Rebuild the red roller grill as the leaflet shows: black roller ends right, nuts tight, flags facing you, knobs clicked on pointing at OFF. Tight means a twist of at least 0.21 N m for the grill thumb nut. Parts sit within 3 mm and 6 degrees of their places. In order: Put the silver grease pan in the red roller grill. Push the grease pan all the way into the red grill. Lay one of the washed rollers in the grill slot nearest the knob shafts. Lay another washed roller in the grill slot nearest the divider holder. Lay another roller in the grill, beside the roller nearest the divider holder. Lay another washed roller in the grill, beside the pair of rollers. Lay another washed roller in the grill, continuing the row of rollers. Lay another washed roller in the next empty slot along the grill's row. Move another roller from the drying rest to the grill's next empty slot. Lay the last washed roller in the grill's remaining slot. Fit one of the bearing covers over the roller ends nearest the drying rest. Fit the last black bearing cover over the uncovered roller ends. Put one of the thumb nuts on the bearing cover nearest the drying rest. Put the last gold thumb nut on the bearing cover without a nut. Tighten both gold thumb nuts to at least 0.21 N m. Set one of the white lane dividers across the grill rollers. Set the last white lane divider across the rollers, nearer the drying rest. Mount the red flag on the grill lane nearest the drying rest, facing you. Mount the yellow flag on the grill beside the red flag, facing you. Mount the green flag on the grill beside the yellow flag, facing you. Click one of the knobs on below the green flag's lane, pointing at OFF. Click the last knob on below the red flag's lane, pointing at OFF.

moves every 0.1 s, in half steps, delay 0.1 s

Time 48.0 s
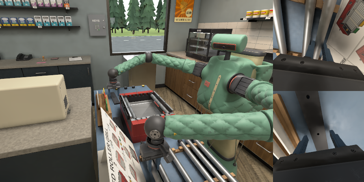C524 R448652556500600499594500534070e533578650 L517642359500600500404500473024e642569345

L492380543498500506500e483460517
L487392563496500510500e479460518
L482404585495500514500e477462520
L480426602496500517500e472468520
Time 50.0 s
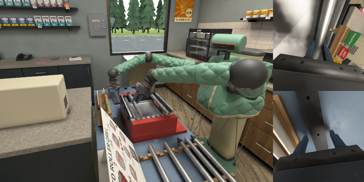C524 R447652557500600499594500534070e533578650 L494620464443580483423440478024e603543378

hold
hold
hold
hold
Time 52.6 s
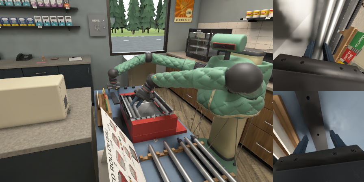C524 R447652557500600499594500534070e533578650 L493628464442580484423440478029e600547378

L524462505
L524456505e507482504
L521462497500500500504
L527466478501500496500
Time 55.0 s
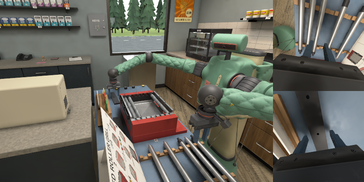C524 R448652556500600499594500534070e533578649 L568621374499600501403499474033e689575337

L504504498498500499500
hold
hold
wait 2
L500496506
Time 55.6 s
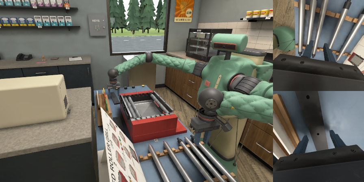C524 R448652556500600499594500534070e533578649 L569623373500600500404500474033e691576337

hold
hold
L500496503
hold
hold
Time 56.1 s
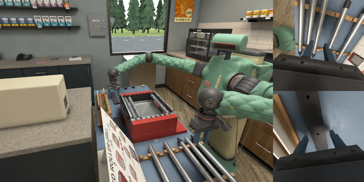C524 R448652556500600499594500534070e533578649 L569622374500600500403500474033e690576337

L503522503
L503550503500498500500
L503578503
L503590505e486512498
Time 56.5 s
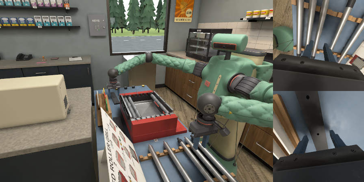C524 R448652556500600499594500534070e533578649 L569630374500600500404500473033e690578336

L505580504
L503556503500500500500
L502536501e483510498
L500524503e483510498
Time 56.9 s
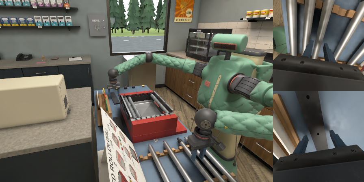C524 R448652556500600499594500534070e533578649 L569647374500600500404500473033e690581336

L502520501e486510498
L502518501
hold
L503500503
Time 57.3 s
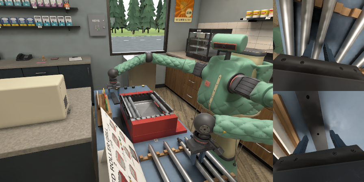C524 R448652556500600499594500534070e533578649 L569652374500600500404500473033e690584336

L503496503500500500467
hold
hold
hold
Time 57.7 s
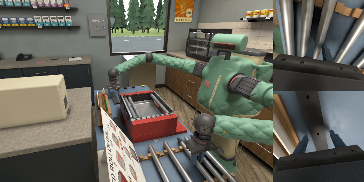C524 R448652556500600499594500534070e533578649 L569652374500600500404500473024e690584336

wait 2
L500476503
L500450503
L499422504499500502500
L496402510
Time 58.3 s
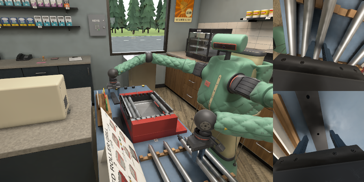C524 R448652556500600499594500534070e533578649 L569645374500600500404500473024e690583336

L489388519500500503500e472460505
L478384531498500506500e464452505
L466390548496500507500e449450506
L458402564496500510500e438444510
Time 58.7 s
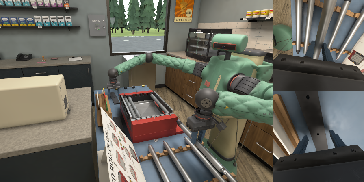C524 R448652556500600499594500534070e533579650 L566625377497600499404497473024e687577336

L446420577495500514500e430442513
L438436589496500517500e422442517
L431454597494500519500e413444520
L430468598496500520500e410450525
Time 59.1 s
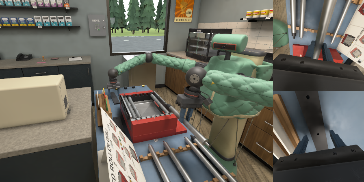C524 R448652556500600499594500534070e533579649 L553606396486599496405485473024e674565339

L428482601496500520500e403454529
L426492603496500520500e402454534
L426500603494502522500e398460538
L429504600494502522500e398468541
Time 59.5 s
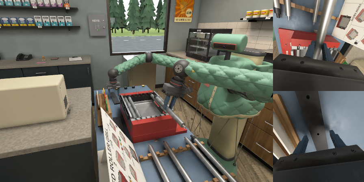C524 R448652556500600499594500534070e533578649 L537603418472596492408470474024e656554345

L428508601496500520500e393472547
L428510601496500520500e389476554
L429516600493500520500e391478558
L429518600494502522500e391482564
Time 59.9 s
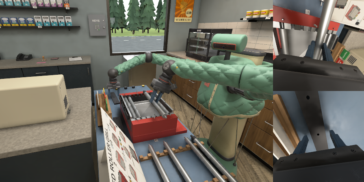C524 R448652556500600499594500534070e533578650 L520606440458590488414456475024e635546355

L430524598494502522500
L434530591494500519500
L443542578497500516500e405514560
L459550557497502513500e425522546
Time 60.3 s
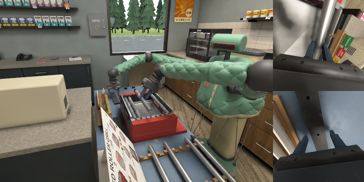C524 R447652557500600499594500534070e533578650 L505612461446583484420444478024e613543369

L479548530e448526529
L495538509500500503500
L503520500
hold
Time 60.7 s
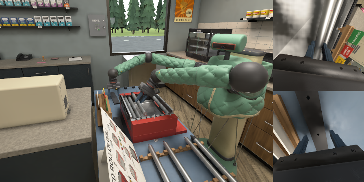C524 R447652557500600499594500534070e533578650 L501621467442580484423440479024e603546376

hold
hold
hold
L503498497
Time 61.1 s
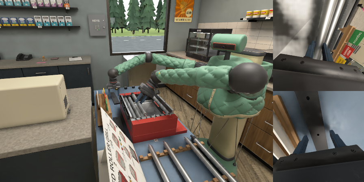C524 R448652557500600499594500534070e533578650 L501622467442580484423440479024e603546376

L504498493
hold
hold
hold
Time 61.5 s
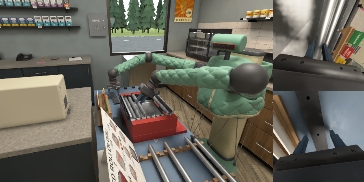C524 R448652557500600499594500534070e533578650 L501623466442580484423440479024e603547375

L504506498500500503500
L503516497
L503520497
L503516500
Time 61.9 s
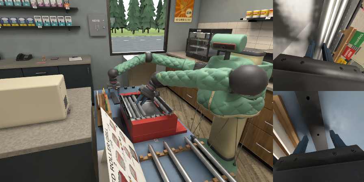C524 R448652557500600499594500534070e533578650 L501625466442580484423439479024e603548375

L503508500
hold
hold
L504498498500500500510
L503498500500500500505
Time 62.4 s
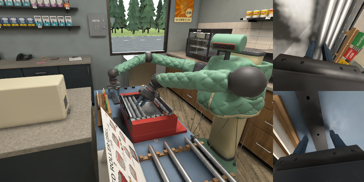C524 R448652557500600499594500534070e533578650 L501628466442580484423439478024e602550375

hold
hold
hold
hold
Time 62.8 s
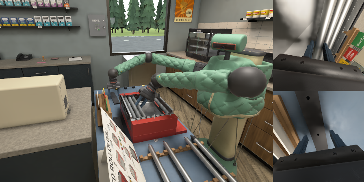C524 R448652557500600499594500534070e533578650 L501628466442580484423439479029e602550375

hold
hold
L504494498
L514478502
L523460504e507484501
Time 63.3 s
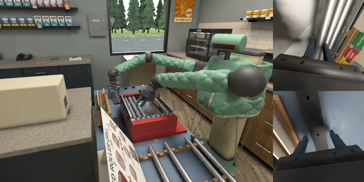C524 R447652557500600499594500534070e533578650 L501627466442580484423439479029e602550375

L524456503e510480501
L524460497501500498504
L533468478502500494500
L545472454502500491500
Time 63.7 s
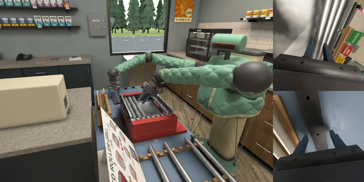C524 R448652557500600499594500534070e533578650 L506620467442580484423440478029e606545374

L566476430503500487500e567506450
L585480415504500483500e588512439
L593482406506500481500e599522435
L593488406506500478500e601530436
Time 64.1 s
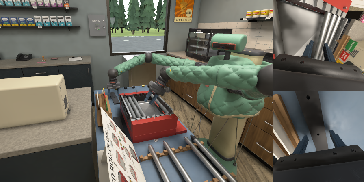C524 R447652556500600499594500534070e533578650 L519615453450585486418448477033e623545362

L591492407506500478500e600534444
L594494404504500480500e605540446
L594492404504500480500e605544453
L595492403506498478500e606548457
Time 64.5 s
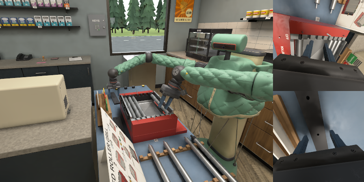C524 R448652557500600499594500534070e533578650 L539613433462592490411461476033e648552348

L595494403506498478500e604552463
L596498406504500480500e600554471
L593500406504500480500e596556478
L594502404506500478500e594558484
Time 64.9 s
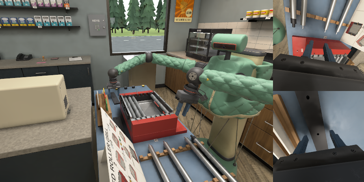C524 R448652556500600499594500534070e533578650 L556612414475597494407474474033e673563340

L594506404506500478500
L594512407504500480500
L585522415503500481500
L570530429502500483500
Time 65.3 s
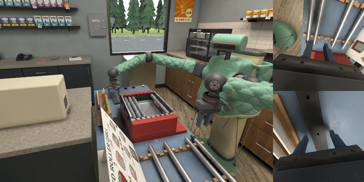C524 R448652556500600499594500534070e533578649 L579614391491600499404491473033e697579337

L548536454501500487500
L527534476
L509518492
hold
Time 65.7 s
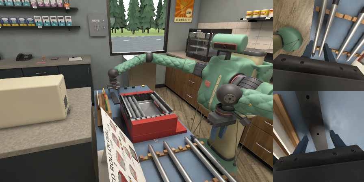C524 R448652556500600499594500534070e533579649 L590622379499600500404499474033e707589337

hold
hold
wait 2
L500496506
hold
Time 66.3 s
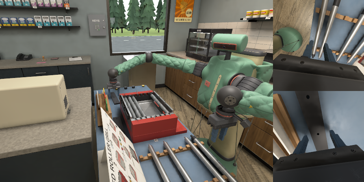C524 R448652556500600499594500534070e533579649 L590623379499600500404499473033e708589337

hold
L500496503
hold
L502498501
L503516503
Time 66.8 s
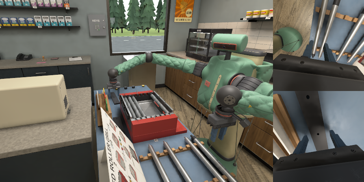C524 R448652556500600499594500534070e533579649 L590623379499600500404499474033e707589337

L505542504501498498500
L505570504
L503588503
L503580503
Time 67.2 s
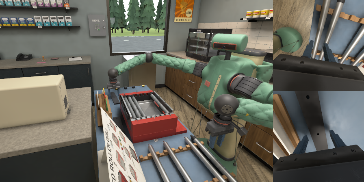C524 R448652556500600499594500534070e533579649 L590635380500600500404500473033e708591337

L503562503
L502540504
L502526504
L502520501
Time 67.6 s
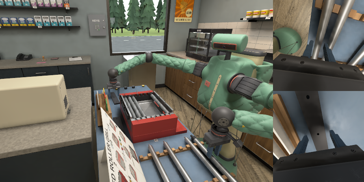C524 R448652556500600499594500534070e533579649 L590648380500600500404500473033e709594337

L502518501
L502510501
L502502501
hold
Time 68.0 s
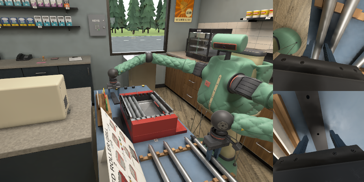C524 R448652556500600499594500534070e533579649 L590652380500600500404500473033e710594337

L500496503500500500467
hold
hold
hold
hold
